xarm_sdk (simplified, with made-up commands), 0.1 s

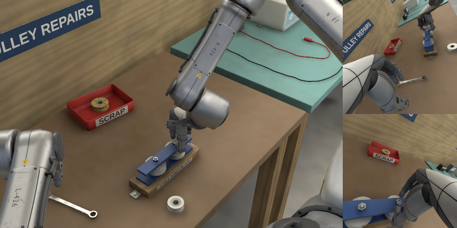R 560 -61 77, 12 8 -99, 82 -57 6, 12, tips 16 30 122, 18 71 124, 7 47 80, -11 44 71. L 594 319 179, 0 0 -100, -57 82 0, 43, tips 14 -21 134, 26 -80 135, 7 -81 135, -11 -43 71. Base. Camera 12 628 861, 50 -61 -61, -77 -64 1
right.set_servo_cartesian([560.3, -60.8, 77.0, 176.7, -7.9, 55.8])
right.set_gripper_position(101)
right.move_thumb(16.4, 30.4, 122.2)
right.move_index(17.7, 71.2, 123.7)
right.move_middle(7.2, 46.8, 79.8)
right.move_ring(-10.9, 43.5, 71.1)
left.set_servo_cartesian([593.9, 318.8, 178.7, 179.9, -0.1, -145.1])
left.set_gripper_position(354)
left.move_thumb(13.7, -20.9, 134.0)
left.move_index(26.0, -80.1, 134.8)
left.move_middle(6.8, -80.5, 134.7)
left.move_ring(-10.7, -43.3, 71.3)
base.move(0.0, 0.0, 0.0)

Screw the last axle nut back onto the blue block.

right.set_servo_cartesian([560.4, -60.9, 76.8, 176.7, -7.9, 55.7])
right.set_gripper_position(73)
right.move_thumb(16.4, 33.4, 122.2)
right.move_index(17.7, 67.2, 123.7)
right.move_middle(7.1, 46.7, 79.7)
right.move_ring(-10.9, 43.6, 70.5)
left.set_servo_cartesian([594.0, 318.9, 178.6, 179.9, -0.1, -145.1])
left.set_gripper_position(355)
left.move_middle(6.7, -80.6, 134.7)
left.move_ring(-10.7, -43.2, 71.5)
